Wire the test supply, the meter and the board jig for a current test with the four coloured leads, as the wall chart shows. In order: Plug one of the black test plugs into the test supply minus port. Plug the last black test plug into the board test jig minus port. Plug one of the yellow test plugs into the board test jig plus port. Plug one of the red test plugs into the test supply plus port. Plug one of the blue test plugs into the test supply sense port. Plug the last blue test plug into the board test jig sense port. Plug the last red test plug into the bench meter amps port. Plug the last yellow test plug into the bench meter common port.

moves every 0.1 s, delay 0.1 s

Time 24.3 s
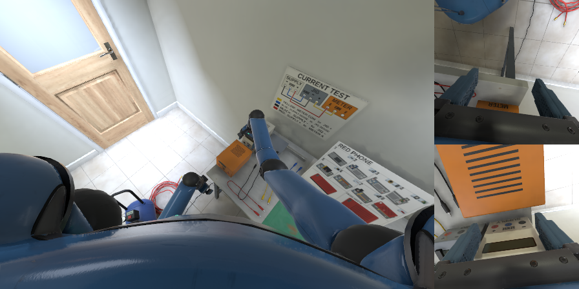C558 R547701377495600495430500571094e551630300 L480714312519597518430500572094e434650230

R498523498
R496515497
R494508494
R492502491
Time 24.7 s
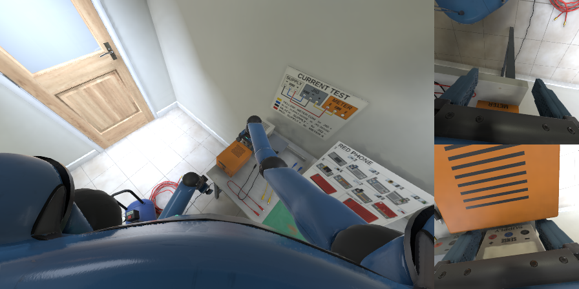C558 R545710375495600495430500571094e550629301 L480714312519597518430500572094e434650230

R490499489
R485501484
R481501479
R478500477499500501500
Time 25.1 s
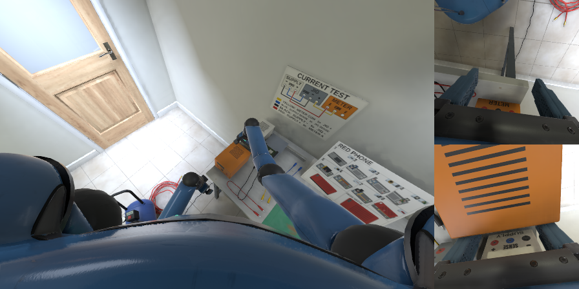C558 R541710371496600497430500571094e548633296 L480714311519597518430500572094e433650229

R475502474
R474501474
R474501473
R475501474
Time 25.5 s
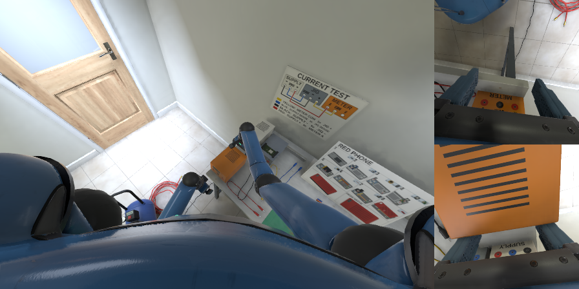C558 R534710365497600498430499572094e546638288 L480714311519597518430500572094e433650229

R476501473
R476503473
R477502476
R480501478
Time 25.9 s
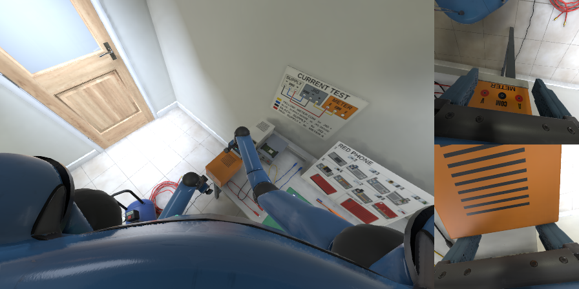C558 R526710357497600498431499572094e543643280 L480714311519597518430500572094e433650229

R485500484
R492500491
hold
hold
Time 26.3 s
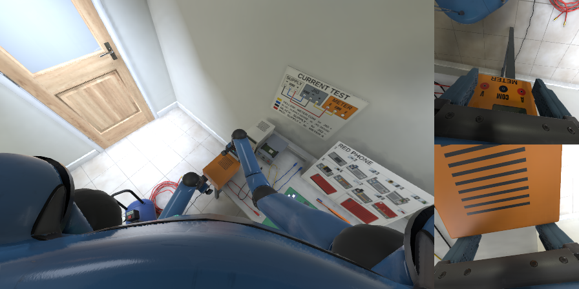C558 R524710355496600497430499572094e544644279 L480714312519597518430500572094e434650230

R507501499498500501460
R518501501499500500460
R529500498505497496460
R536502491510494492500
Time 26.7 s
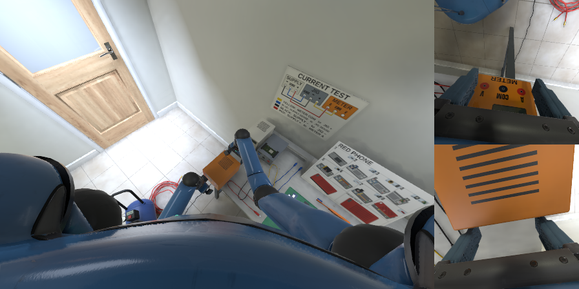C558 R530710355497600497430500571090e545644279 L480714312519597518430500572094e434650230

R540504485512493490460
R540504483512493490460
R539503483513493490500
R537503484512493490500
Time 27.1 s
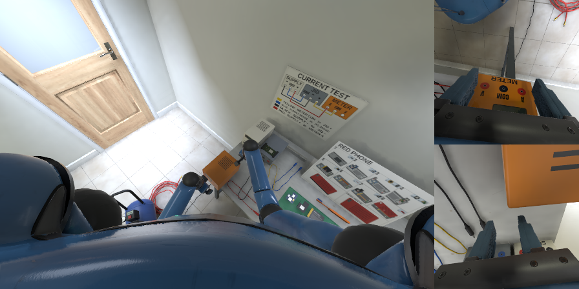C558 R547712348510598515422498563033e549650263 L480714312519597518430500572094e434650230

R530502487510494491500
R522501490508496493500
R512501495504498496500
R504501499
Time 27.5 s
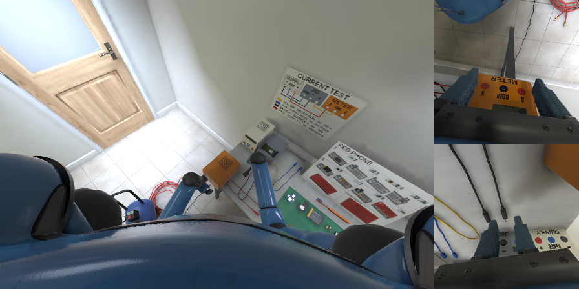C558 R559713343520593530417499556029e552653247 L480714312519597518430500572094e434650230

hold
R500500500
R500501500
R503508503
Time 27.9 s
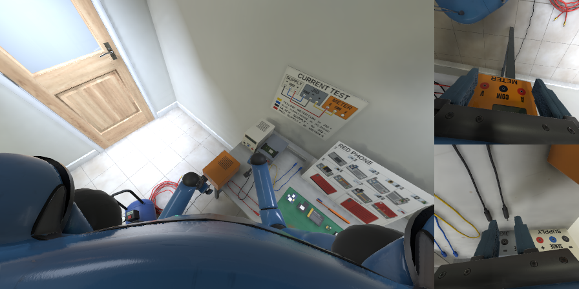C558 R559713343520593530417500556029e552653246 L480714312519597518430500572094e434650230

R506516507500501500500
R506522508
R505524507500501500500
R503519503
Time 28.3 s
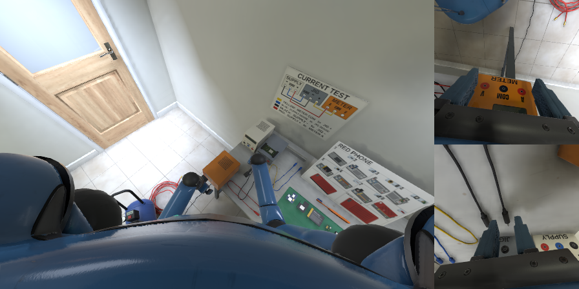C558 R561721346520593529418500557029e552653249 L480714312519597518430500572094e434650230

R500511501
R499505499
hold
hold
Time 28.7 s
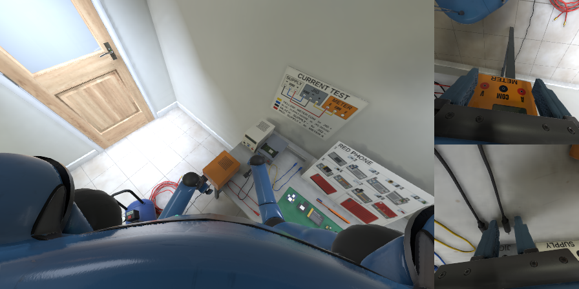C558 R562725346521593529418500558029e552653251 L480714312519597518430500572094e434650230

R500500500500500500472
hold
hold
hold
R500499500
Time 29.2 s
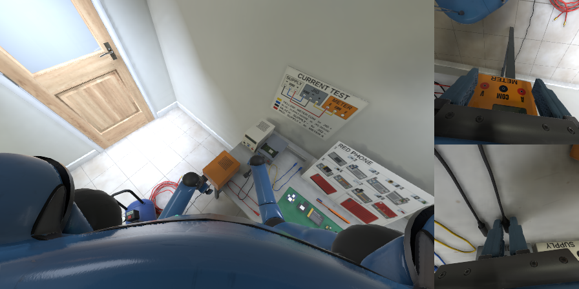C558 R562726346521593529418500558011e552652251 L480714312519597518430500572094e434650230

hold
hold
hold
R500489500
R499477502
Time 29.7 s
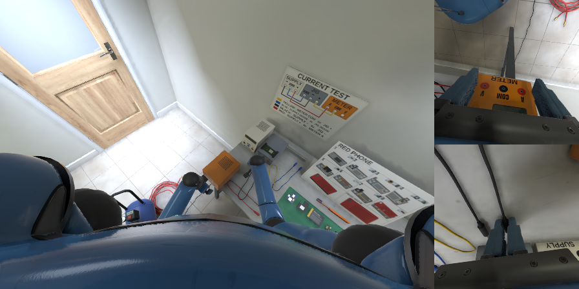C558 R562725346521593529418500558011e552652251 L480714312519597518430500572094e434650230

R494471510500502500500
R488471520500504500500
R480481532500505500500
R474494542500506500500
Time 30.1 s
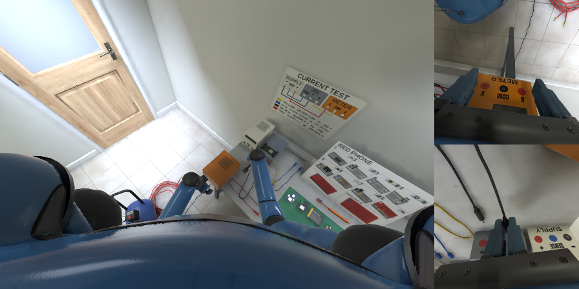C558 R558713353522593529421500561011e550651259 L480714312519597518430500572094e434650231

R472499545500507500500 L500500501
R473500545500507500500
R473501544500507500500
R475502540500506500500
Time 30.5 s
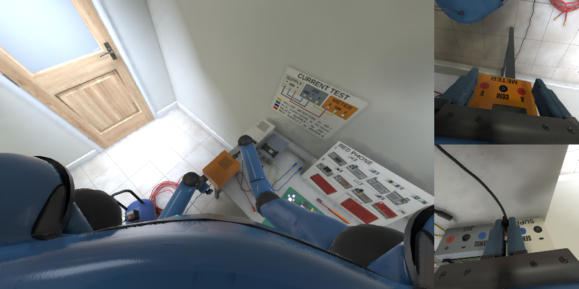C558 R546713372525593526428501569011e544642283 L480714312519597518430500572094e434650230

R484509526500504501500
R495516512
R500512503
R501504500
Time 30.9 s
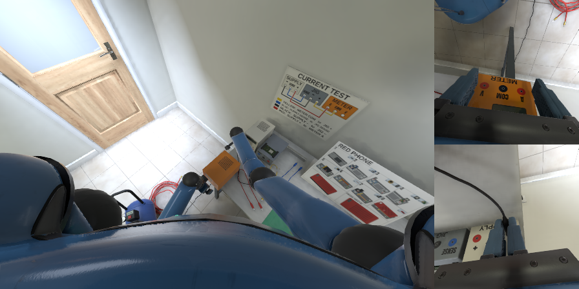C558 R541718382526593524431501573011e541633295 L481714312519597518430500572094e434650230

hold
hold
hold
R502500501
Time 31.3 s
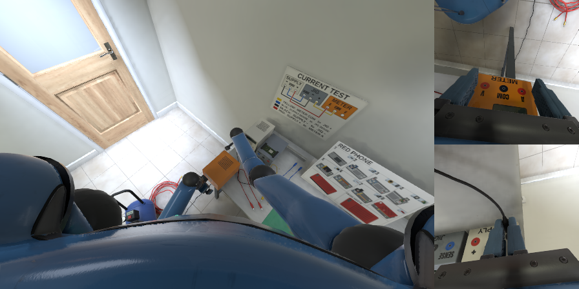C558 R541718383526593525431500572011e541633296 L480714312519597518430500572094e434650230

R504499503
R505499504
R505500505
R505500506
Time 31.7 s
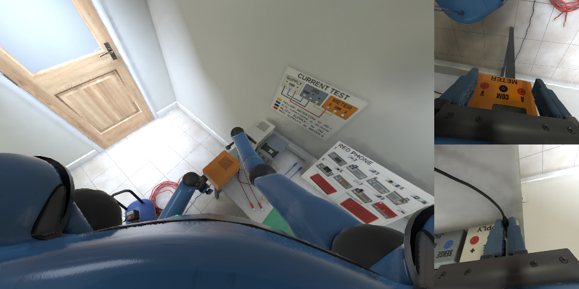C558 R542718383526593524431500572011e541632297 L480714312519597518430500572094e434650230

R507499506
R508499507
R508499507501500499500
R507499507
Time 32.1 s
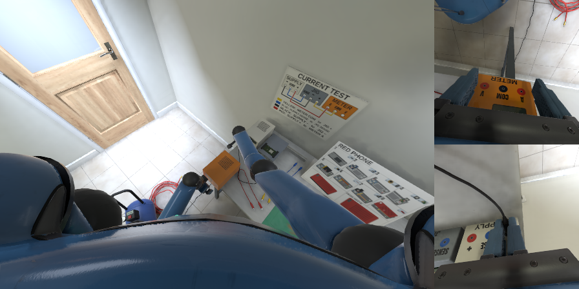C558 R544718386525594524431500572011e542628301 L481714312519597518430500572094e434650231

R505499505
R501499501
R498499498
R498499497
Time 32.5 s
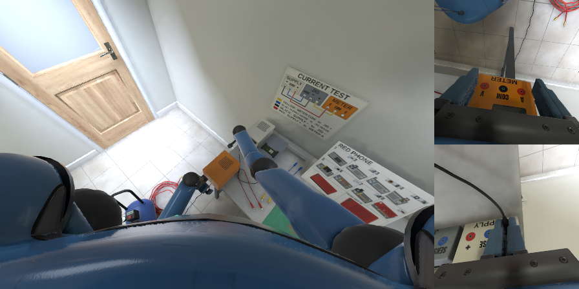C558 R545718386526594524431500572011e542628301 L481714312519597518430500572094e434650230

hold
hold
R499499497500500500518
hold
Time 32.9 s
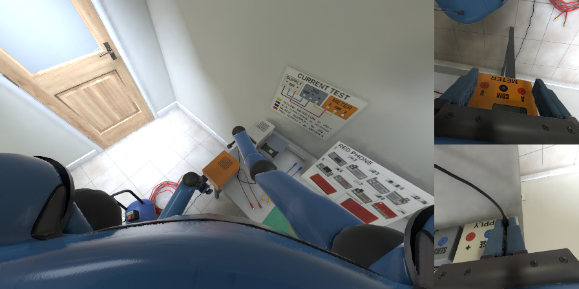C558 R544718386526593525431500572010e542630299 L480714312519597518430500572094e434650230

hold
hold
hold
hold
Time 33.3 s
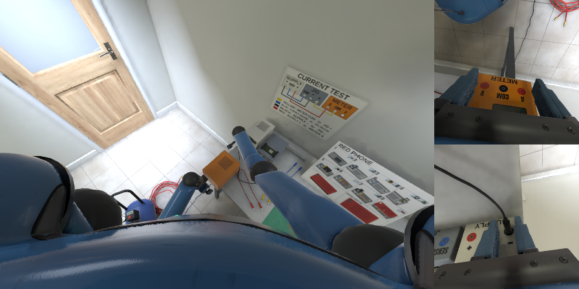C558 R544718385526593525431500572029e542630299 L480714312519597518430500572094e434650230

hold
hold
hold
hold
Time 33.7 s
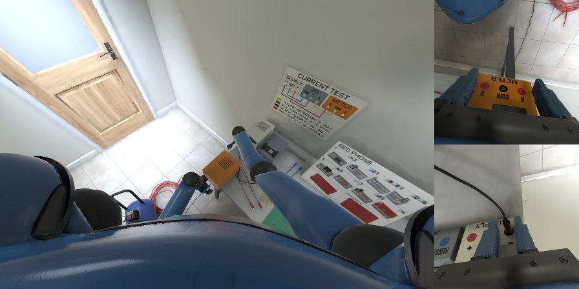C558 R544718385526593525431500572029e542630299 L480714312519597518430500572094e434650230

R497490495
R497483488
R507487475500498500500
R518494463500495500500
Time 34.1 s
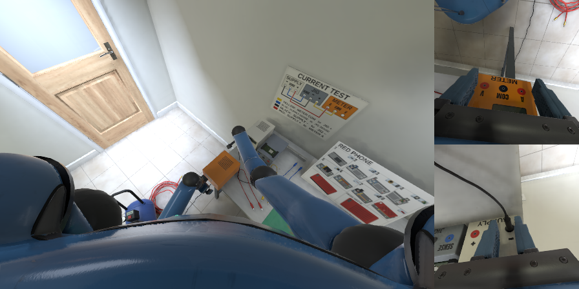C558 R543714383526593525431500572029e542635293 L480714312519597518430500572094e434650230

R525498456500494500500
R527500455500495500500
R528501454500495499500
R528501454499494499500
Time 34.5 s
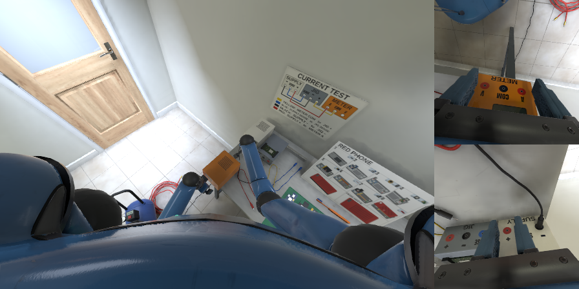C558 R552712366523593527425499567029e548648271 L480714312519597518430500572094e434650230

R528501455499494499500
R527501456500494500500
R522501463500496500500
R516500473500497499500
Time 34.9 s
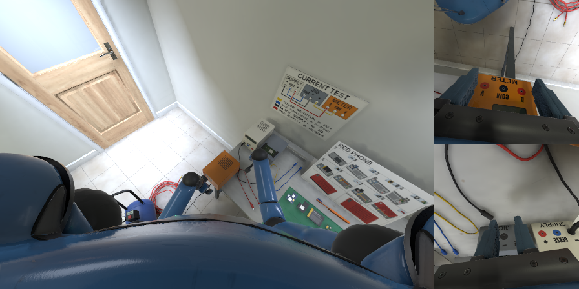C558 R565713343521593529419500559029e552653245 L480714312519597518430500572094e434650230

R509500486
hold
R500500500
R500500500
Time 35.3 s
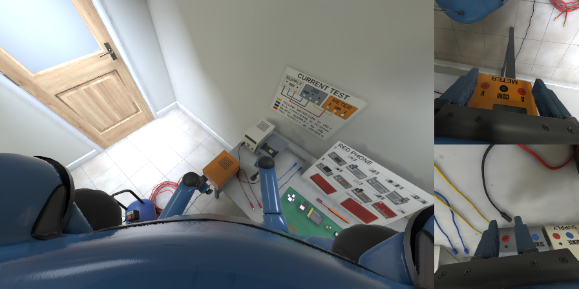C558 R568713338521593530418500557029e552653241 L480714312519597518430500572094e434650230

hold
hold
hold
R501500500
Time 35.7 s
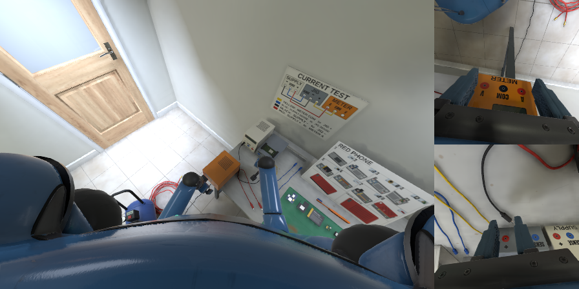C558 R568713338521593530418500557029e552653241 L480714312519597518430500572094e434650230

hold
hold
R503501503500493500500
R506502507500486500500
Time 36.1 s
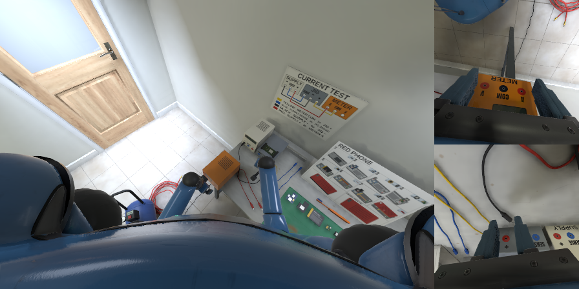C558 R569713338521593530417500556029e552653241 L480714312519597518430500572094e434650230

R507502508500483501500
R506502508500483501500
R506502508500483500500
R506503508500483500500
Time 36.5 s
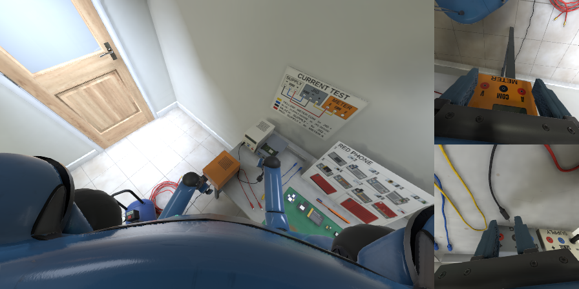C558 R572714342512593534406500533029e553653244 L480714312519597518430500572094e434650230

R505505506500486500500
R504509505500489500500
R502517503500494500500
R501523500
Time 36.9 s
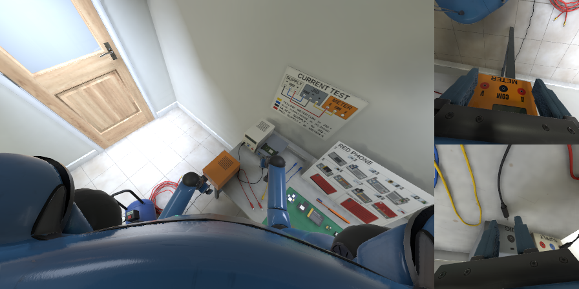C558 R574717345505593535401500515029e554653246 L480714312519597518430500572094e434650230

R500520500
R500513500
hold
hold
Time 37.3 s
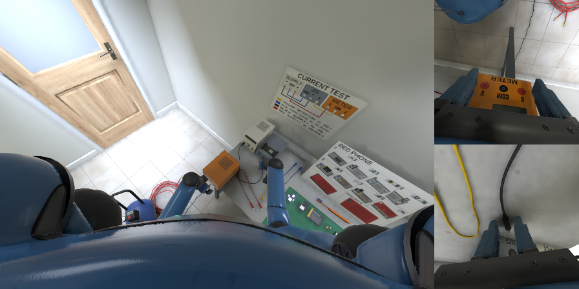C558 R574725345505593535401500514029e554653248 L480714312519597518430500572094e434650230

R500500499
R500500500500499500472
R500500500
hold
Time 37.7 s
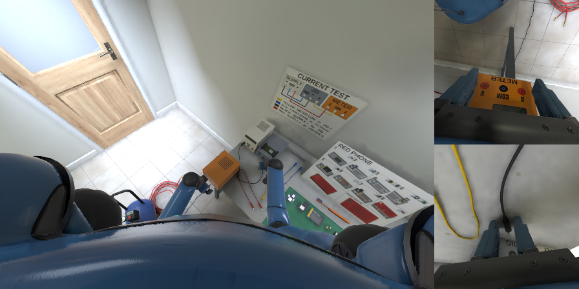C558 R574725345504593536401500513029e554653248 L480714312519597518430500572094e434650230

hold
hold
hold
hold
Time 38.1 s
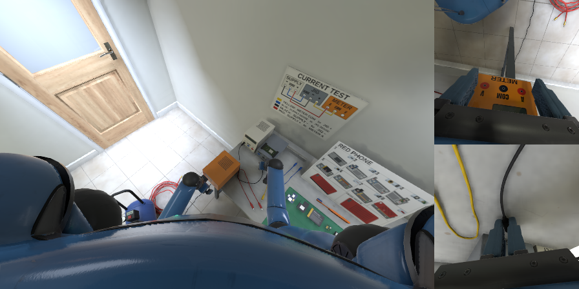C558 R574725345504593536401500513011e554653248 L480714312519597518430500572094e434650230

hold
hold
hold
R499500501
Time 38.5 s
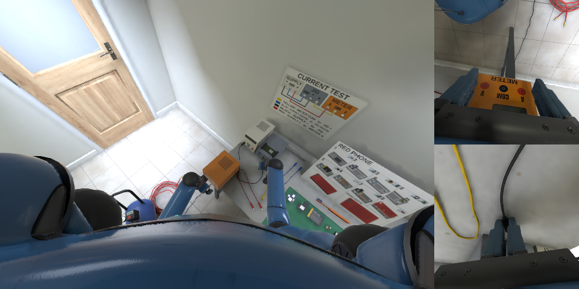C558 R574725345504593536401500513010e554653248 L480714312519597518430500572094e434650230

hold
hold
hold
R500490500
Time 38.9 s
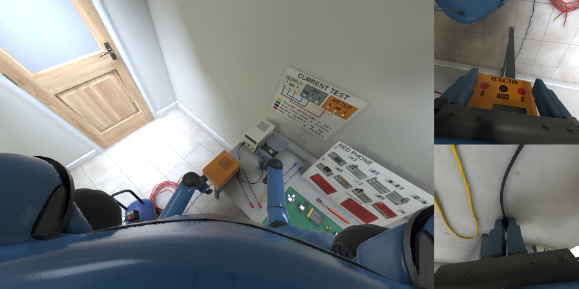C558 R574725345504593536401500513010e554653248 L480714312519597518430500572094e434650230

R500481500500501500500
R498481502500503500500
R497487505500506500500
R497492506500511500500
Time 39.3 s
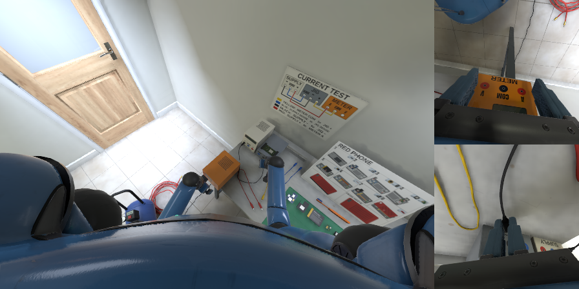C558 R573719346506593535401500516012e554653247 L480714312519597518430500572094e434650230

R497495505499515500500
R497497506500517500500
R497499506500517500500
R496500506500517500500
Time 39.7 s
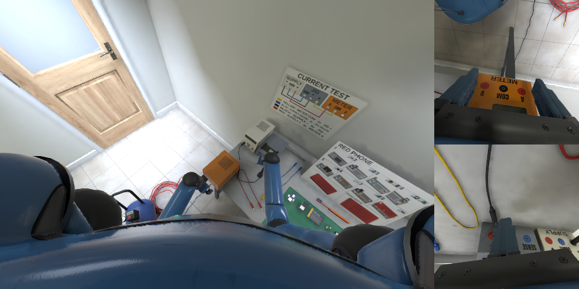C558 R572717348514593533408500539000e554653249 L480714312519597518430500572094e434650230

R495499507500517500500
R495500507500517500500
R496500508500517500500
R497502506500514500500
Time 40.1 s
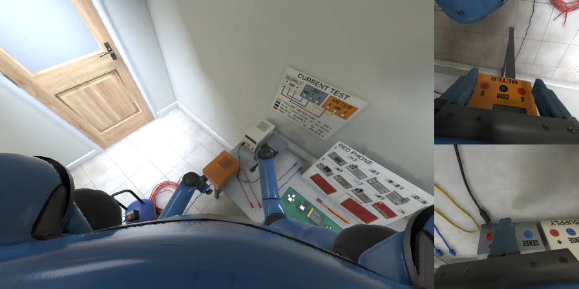C558 R570717351522593528421500561000e553652255 L480714312519597518430500572094e434650230

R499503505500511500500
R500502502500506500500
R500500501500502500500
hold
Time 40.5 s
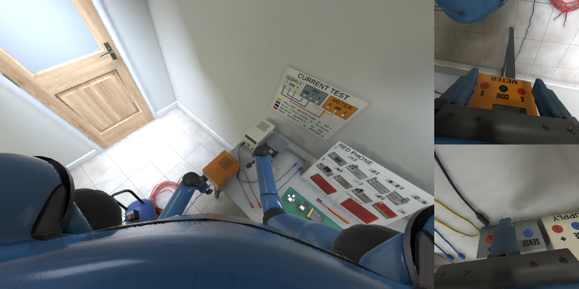C558 R569718353526593525430500572000e553651259 L480714312519597518430500572094e434650230

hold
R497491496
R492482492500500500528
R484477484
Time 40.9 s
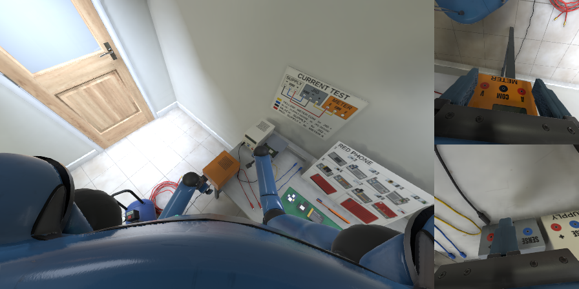C558 R568715352525593525430500572000e552651258 L480714312519597518430500572094e434650230

R477476477
R479481479
R485488485
R492494493
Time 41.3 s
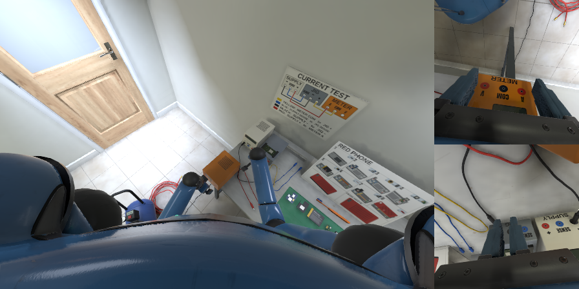C558 R559706343526593525430500572028e552653249 L480714312519597518430500572094e434650231

hold
hold
hold
R500500499
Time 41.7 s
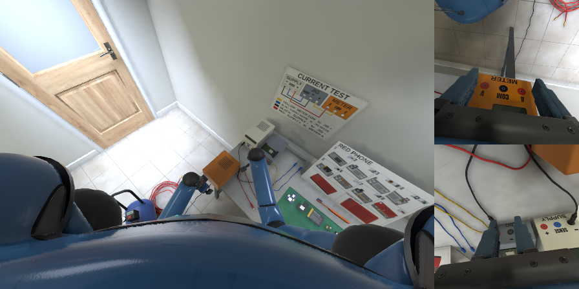C558 R559705343526593525430500572028e551653248 L480714312519597518430500572094e434650230

hold
hold
hold
R506502501500494500500
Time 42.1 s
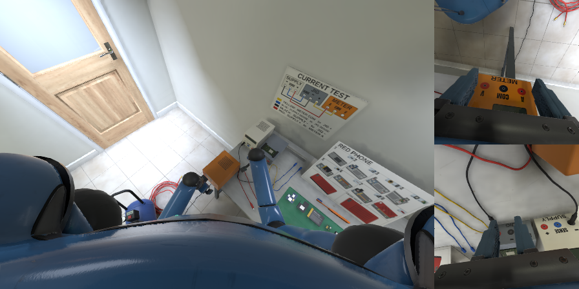C558 R559705343526593525430500572028e551653249 L480714312519597518430500572094e434650230

R512504501500489500500
R515505501500486500500
R515505501500485500500
R515506501500485500500
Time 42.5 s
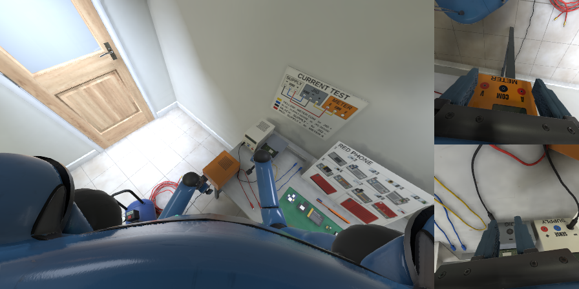C558 R564708343520594529417500556028e552653246 L480714312519597518430500572094e434650230

R515506501500485500500
R516506501500485500500
R516506501500485500500
R515505500500485500500
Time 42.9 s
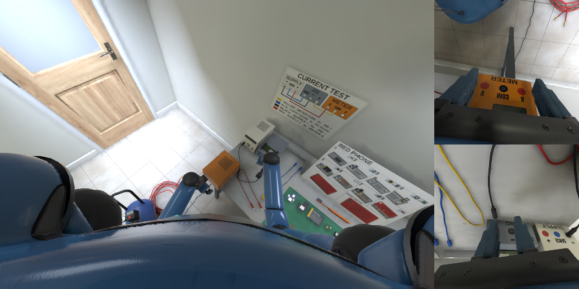C558 R571710343513594532408500538028e553653245 L480714312519597518430500572094e434650230

R515505500500485499500
R514505501501486499500
R512504501500488500500
R507502500500493500500
